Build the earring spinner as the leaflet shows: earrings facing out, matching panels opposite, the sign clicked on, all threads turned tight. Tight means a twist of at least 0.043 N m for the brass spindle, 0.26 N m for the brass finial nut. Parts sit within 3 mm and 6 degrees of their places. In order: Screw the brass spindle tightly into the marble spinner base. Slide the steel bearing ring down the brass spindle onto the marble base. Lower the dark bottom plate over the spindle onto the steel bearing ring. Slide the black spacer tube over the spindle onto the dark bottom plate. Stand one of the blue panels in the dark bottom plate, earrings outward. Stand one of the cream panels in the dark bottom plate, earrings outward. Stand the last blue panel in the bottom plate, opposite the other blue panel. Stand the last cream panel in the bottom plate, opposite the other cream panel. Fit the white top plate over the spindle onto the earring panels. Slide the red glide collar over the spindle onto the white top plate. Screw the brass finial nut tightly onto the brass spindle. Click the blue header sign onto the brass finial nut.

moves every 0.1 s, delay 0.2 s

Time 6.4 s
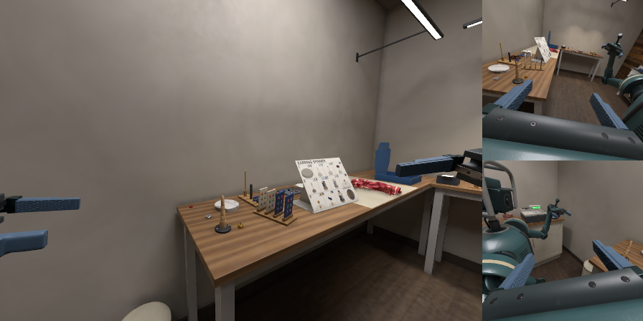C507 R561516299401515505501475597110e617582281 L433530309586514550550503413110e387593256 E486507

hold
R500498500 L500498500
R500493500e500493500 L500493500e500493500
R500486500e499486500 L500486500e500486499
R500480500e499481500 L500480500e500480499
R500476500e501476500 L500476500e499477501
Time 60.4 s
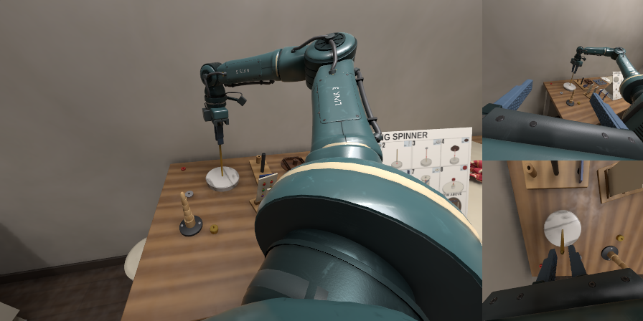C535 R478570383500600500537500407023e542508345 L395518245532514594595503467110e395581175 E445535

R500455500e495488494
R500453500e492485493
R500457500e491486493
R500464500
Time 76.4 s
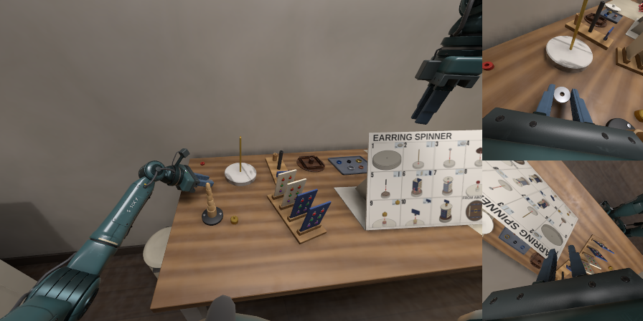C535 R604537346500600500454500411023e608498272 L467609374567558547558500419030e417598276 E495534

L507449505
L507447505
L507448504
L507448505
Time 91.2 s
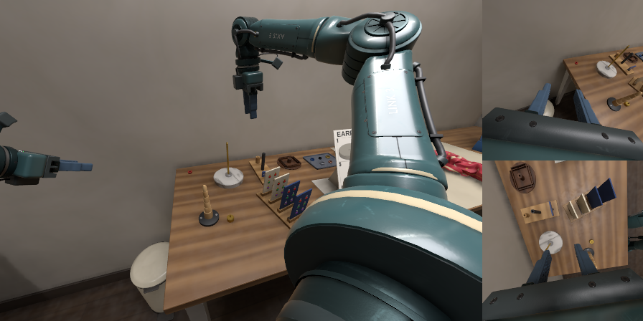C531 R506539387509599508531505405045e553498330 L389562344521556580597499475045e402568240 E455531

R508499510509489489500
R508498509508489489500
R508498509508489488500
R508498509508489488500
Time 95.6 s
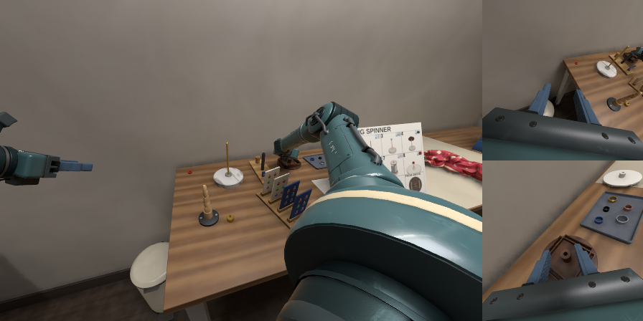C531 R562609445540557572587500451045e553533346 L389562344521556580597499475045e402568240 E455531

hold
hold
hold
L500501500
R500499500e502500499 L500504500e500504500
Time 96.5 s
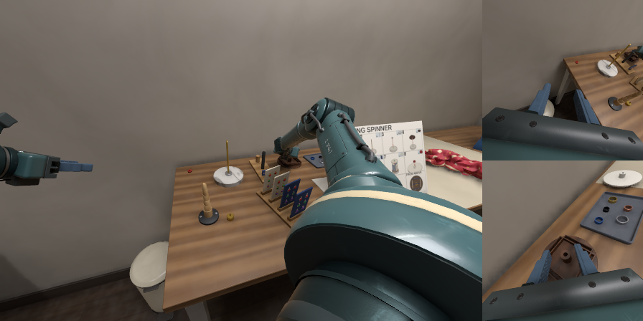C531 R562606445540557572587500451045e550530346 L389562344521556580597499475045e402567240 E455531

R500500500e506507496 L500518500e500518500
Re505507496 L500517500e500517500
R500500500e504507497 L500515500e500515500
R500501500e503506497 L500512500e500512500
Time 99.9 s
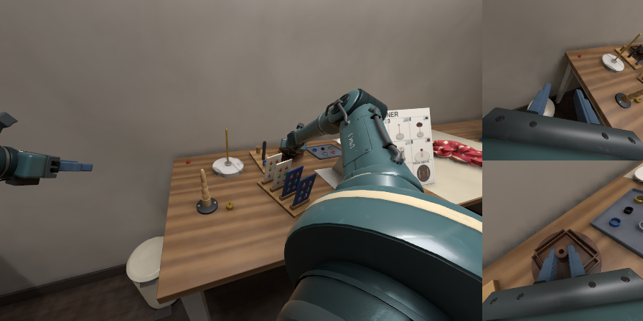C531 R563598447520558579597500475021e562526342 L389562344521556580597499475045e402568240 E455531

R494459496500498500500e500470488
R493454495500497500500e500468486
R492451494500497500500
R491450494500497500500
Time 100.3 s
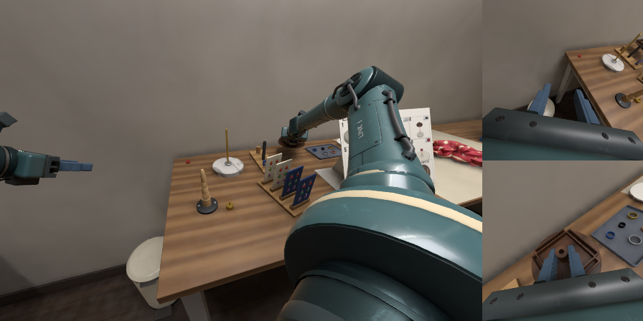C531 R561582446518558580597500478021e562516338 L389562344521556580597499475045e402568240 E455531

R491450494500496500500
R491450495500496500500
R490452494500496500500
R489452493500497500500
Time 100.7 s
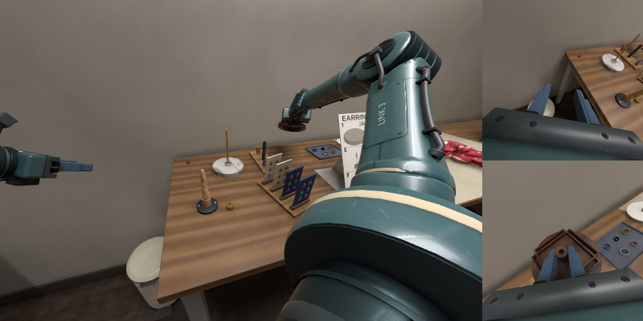C531 R557560443514558581599500483021e564504330 L389563345521556580597499475045e402568240 E455531

R486458490500497500500
R481467486500496500500
R474478480500496500500
R467488475500497500500e503488485
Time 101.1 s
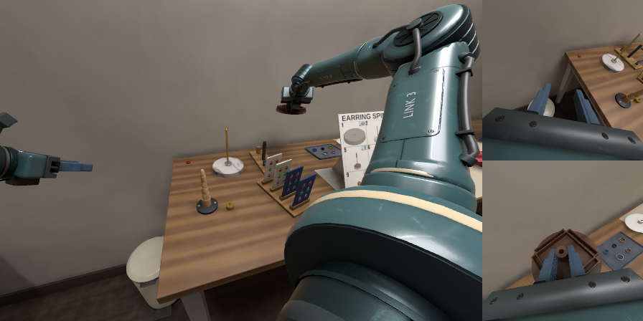C531 R552541438509558581599501488021e568498324 L389563344521556580597499475045e402568240 E455531

R463495471500497500500e511497488
R462499470500496500500e514502492
R461500470500496500500e511503495
R460499469500496501500e506501496
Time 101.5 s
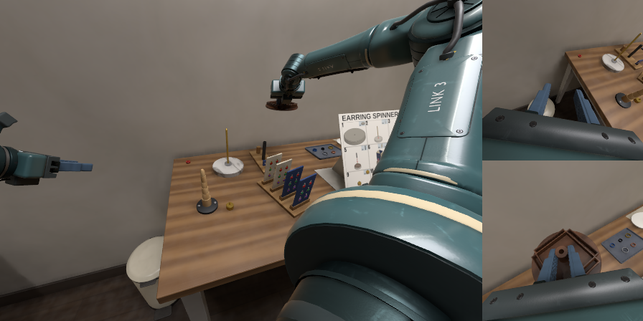C531 R538536427505558582600500493021e570493318 L389562344521556580597499475045e402568240 E455531

R463499471500497500500e503500497
R469499475500497500500e502502501
R476501481e500501501
R485501488500498500500e498498499
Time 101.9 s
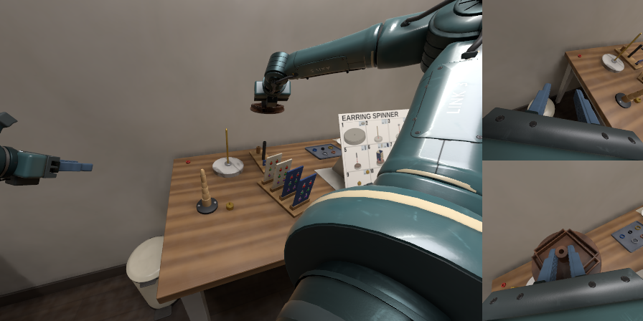C531 R521536413501557582600500499021e573494316 L389562344521556580597499475045e402568240 E455531

R491500493
hold
hold
hold
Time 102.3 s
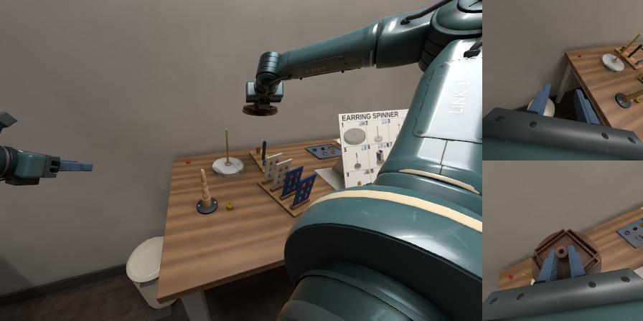C531 R515536408499557582600500501021e572493316 L389562344521556580597499475045e402568240 E455531

hold
R500500500
R495499497499497501500
R482495490498490501500
R468488480498482500500
R457482471499476500500
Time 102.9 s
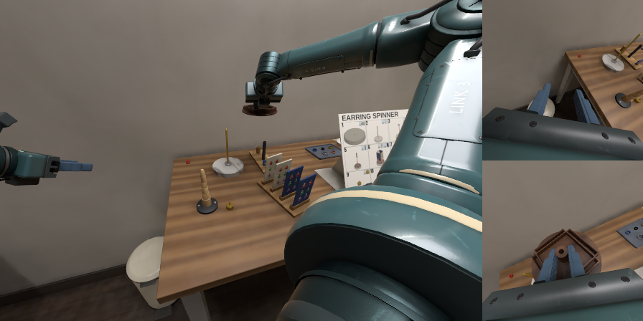C531 R515536408498558581600500503021e573493315 L389562344521556580597499475045e402568240 E455531

R455478466501473501500e511504495
R461477468502475501500e510504495
R473481475503482501500e507504497
R486490487502490501500e504503499
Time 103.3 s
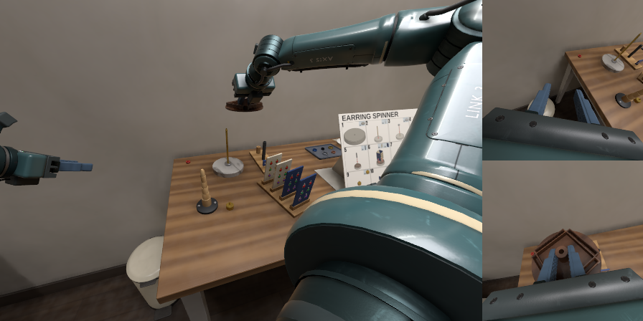C531 R498529396471559576594501535021e577495314 L389562344521556580597499475045e402568240 E455531

hold
R500500500
hold
hold
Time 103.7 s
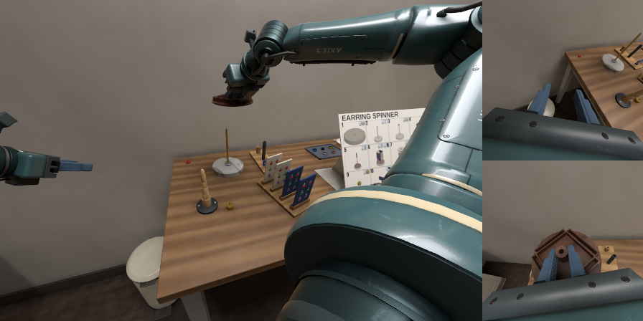C531 R491524390458557571586500551021e579496313 L389562344521556580597499475045e402568240 E455531

R501500500
R504501501e504506502
R510503503e510515506
R515504504e515525510
R518507505500501499500e518533513
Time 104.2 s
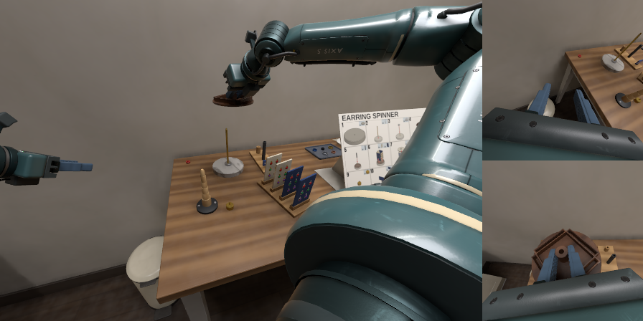C531 R491524390458557571586500551021e580497313 L389562344521556580597499475045e402568240 E455531

R518508505e517538514
R515509504500500500500e514540514 L500500500
R511509503e510538513
R508508503e505530511
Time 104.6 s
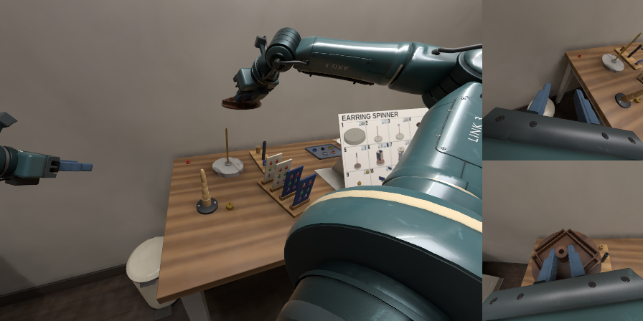C531 R499527392459557571586500550021e587510318 L389562344521556580597499475045e402568240 E455531

R505505502e502520507
R502502500
hold
hold
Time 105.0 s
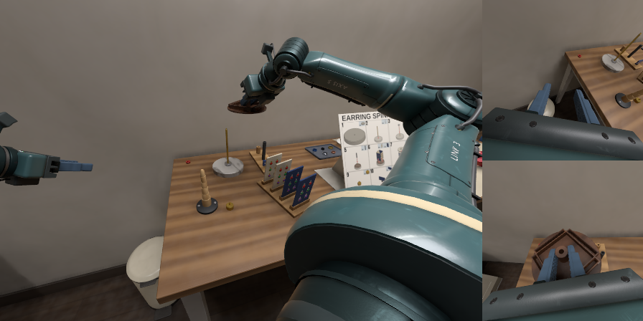C531 R503530393458557571586500551021e589524323 L389562344521556580597499475045e402568240 E455531

hold
hold
B500502497
B500507491
B500514482
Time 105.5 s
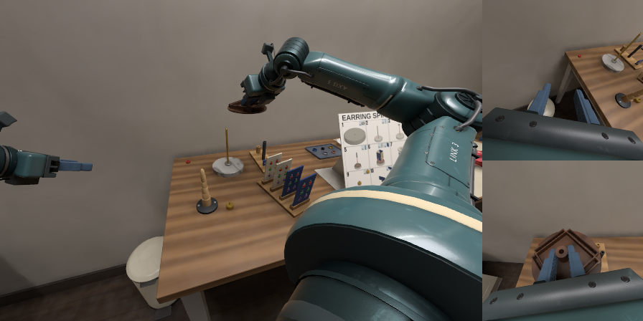C531 R503530393458557571586500551021e589524323 L389562344521556580597499475045e402568240 E455531

B501521474
B501527468
B502531463
B502532460
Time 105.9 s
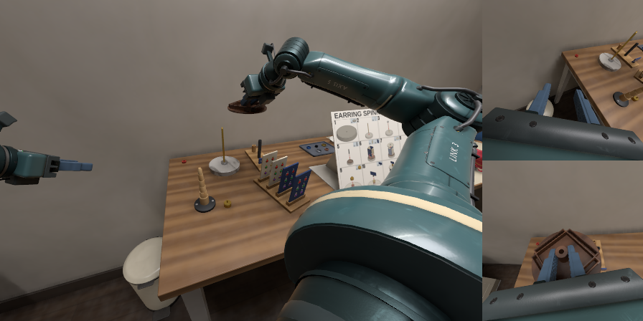C531 R503530393458557571586500551021e589524323 L389562344521556580597499475045e401568240 E455531

B502532459
B502531461
R500500500 B501529465
B501525470
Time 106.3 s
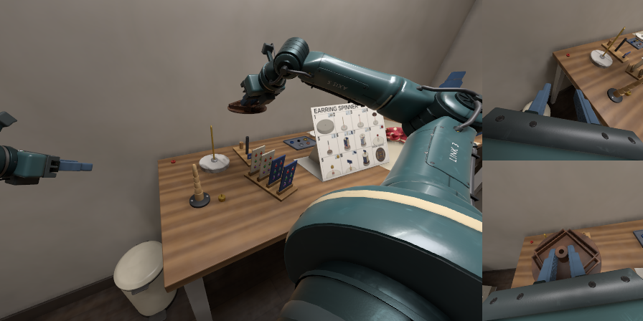C531 R503530393458557571586500551021e590524323 L389562344521556580597499475045e402568240 E455531

B501519477
B501512485
B500505493
hold
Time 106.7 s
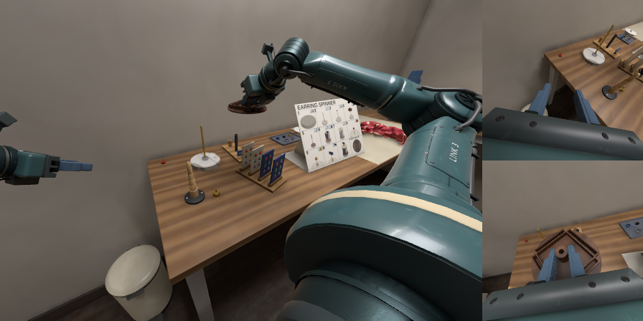C531 R503530393458557571586500551021e590524323 L389562345521556580597499475045e402568240 E455531

hold
hold
hold
hold
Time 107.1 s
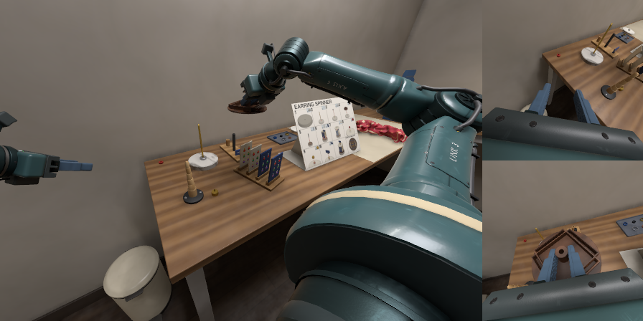C531 R503530393458557571586500551021e589524323 L389562344521556580597499475045e402568240 E455531

hold
R499501501
R495503504
R490506507500501500500e494485500
R486509507e490480500
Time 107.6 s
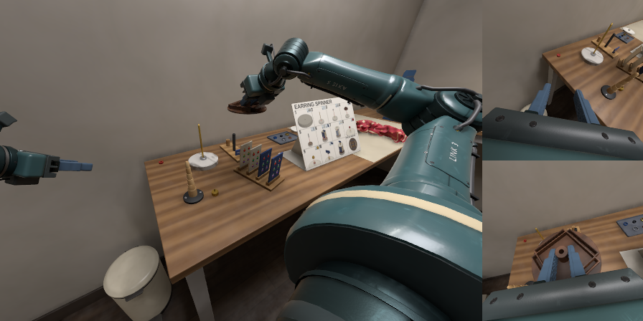C531 R502531393458557571586500551021e589524323 L389562344521556580597499475045e402568240 E455531

R484509507e489481501
R486508505500499501500e490487502
R492505502
R497502500
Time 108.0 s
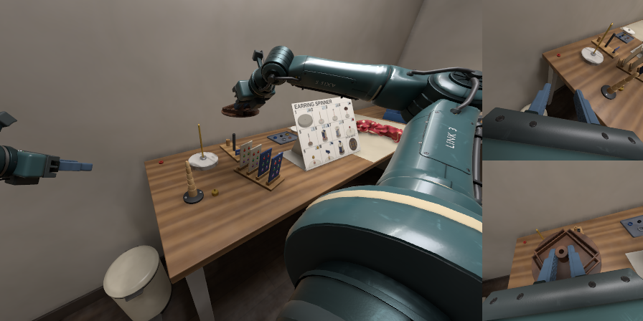C531 R496534396459557571587500550021e585516324 L389562344521556580597499475045e402568240 E455531

R499499500
hold
hold
R501506498
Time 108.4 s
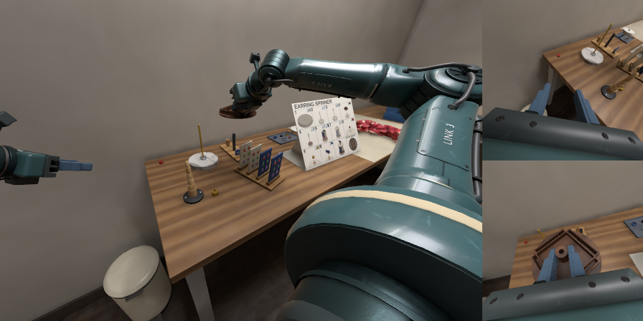C531 R494535397458557571586501551021e584514324 L389562344521556580597499475045e402568240 E455531

R503513495
R505523492
R506529490
R504525492
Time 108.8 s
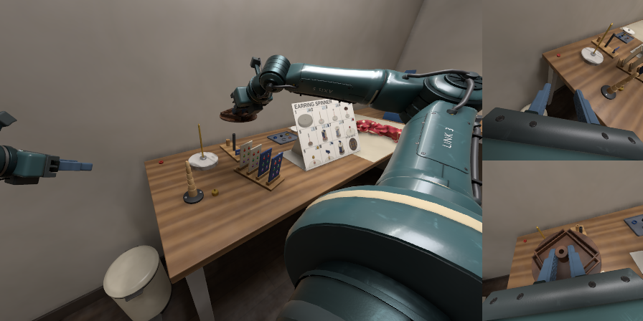C531 R495539395458557571586500551021e585517324 L389562344521556580597499475045e402568240 E455531

R502517494
R501508496
R500502499
R500500500
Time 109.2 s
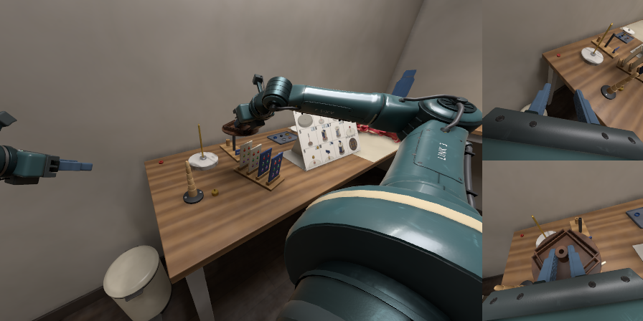C531 R497549392458557571586501550021e589526325 L389562344521556580597499475045e402568240 E455531

hold
hold
Re500512504
Re498526509
Re497532510
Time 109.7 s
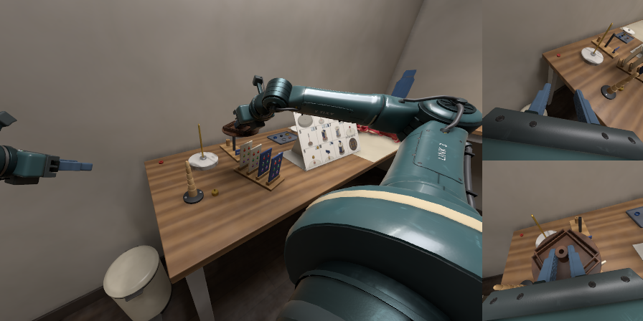C531 R497549392458557571586501550021e589527325 L389562344521556580597499475045e402568240 E455531

Re496530509
Re496523507
hold
hold
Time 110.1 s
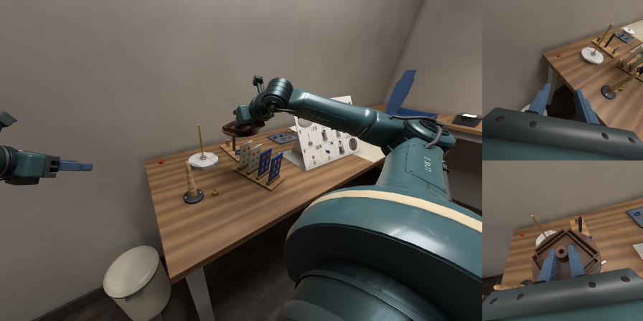C531 R497549392458557571586501550021e587541329 L389562344521556580597499475045e402568240 E455531

hold
R499503500
R497506501
R495510502
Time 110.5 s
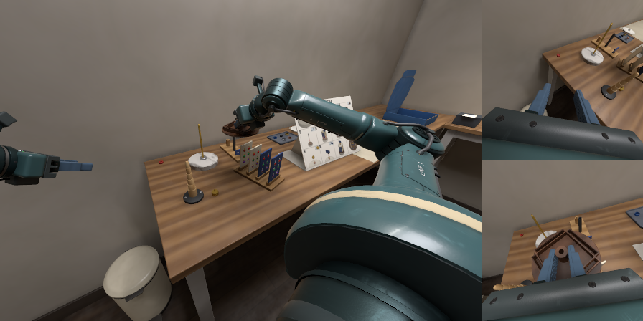C531 R497549392458557571586500550021e587542329 L389562344521556580597499475045e402568240 E455531

R494512503
R495510502e497507503
R497507501e498502501
hold
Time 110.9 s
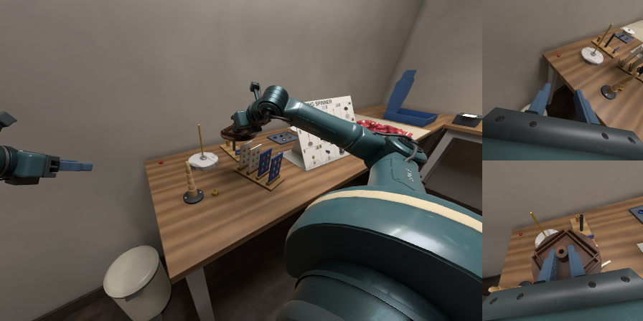C531 R495554393458557571586501550021e585549331 L389562344521556580597499475045e402568240 E455531

hold
R500500500
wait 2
Re498510501
Re492522504
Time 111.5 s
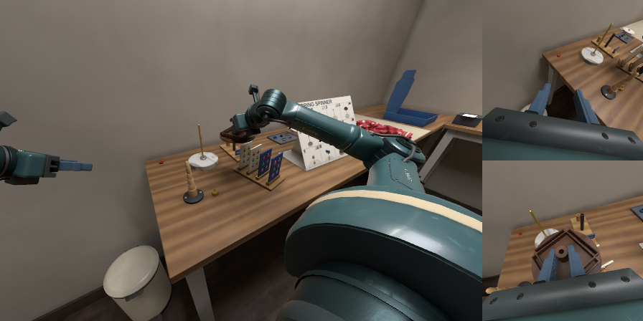C531 R495555393458557571586501550021e584549332 L389562344521556580597499475045e402568240 E455531

Re487530505
Re484533505
R500499500e481533505
Re479533504
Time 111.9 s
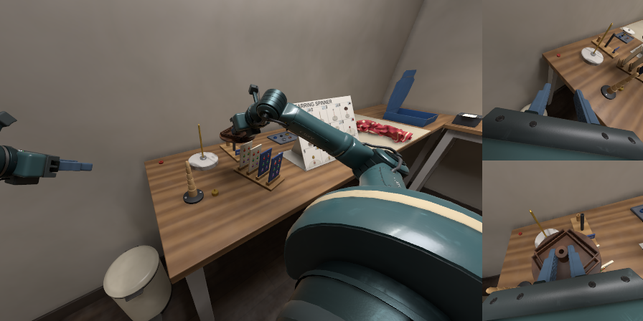C531 R495555393458557571586501551021e581557333 L389562344521556580597499475045e402568240 E455531

Re479528503
hold
hold
R500500500
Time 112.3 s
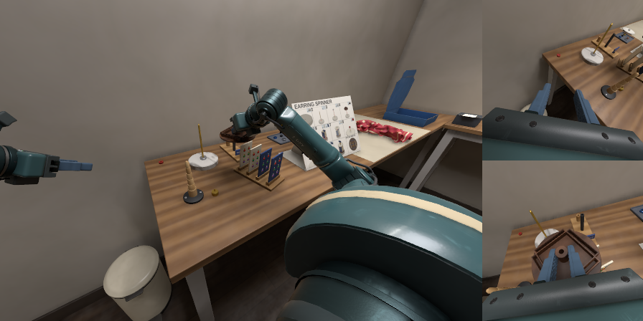C531 R495555393458557571586501551021e573571334 L389562344521556580597499475045e402568240 E455531

hold
hold
R496496501
R491491503
R484484506
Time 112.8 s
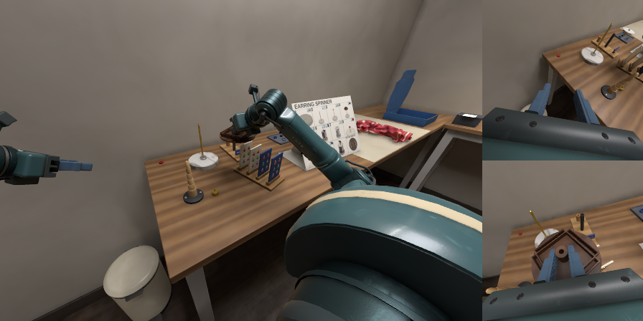C531 R494555394458557571586501551021e572572335 L389562344521556580597499475045e402568240 E455531

R478478508
R470476511501499500500
R463478513
R458484514
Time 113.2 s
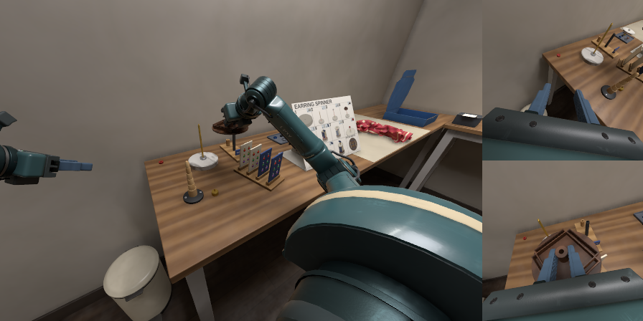C531 R487547397458557571586501550021e564568340 L389562344521556580597499475045e402568240 E455531

R456490515
R455496516
R455499516501500500500
R454500516
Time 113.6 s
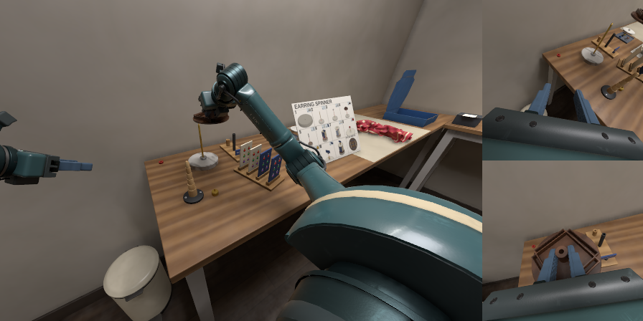C531 R468542403458557571586500551021e543565346 L389562344521556580597499475045e402568240 E455531

R454501516
R455506516e467486498
R457510515e475482498
R463513514501499501500e479485498
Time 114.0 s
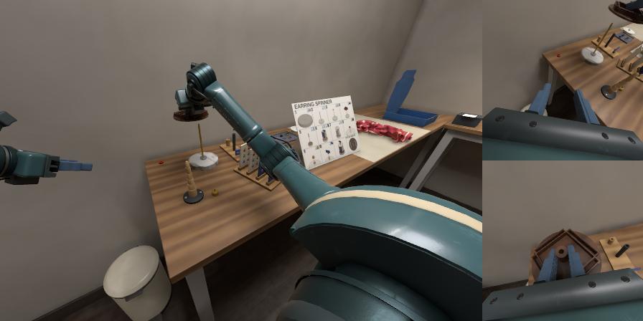C531 R448542410458557571586500551021e524560346 L389562344521556580597499475045e402568240 E455531

R470514512e483487498
R479513508
R487508505
R494505503
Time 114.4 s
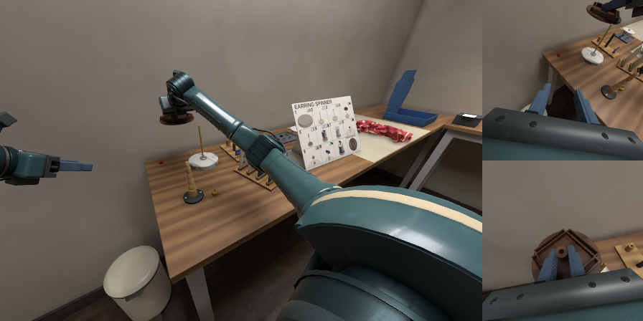C531 R433548416458557571586499551021e514553345 L389562344521556580597499475045e402568240 E455531

hold
hold
hold
R504500501
R509500502
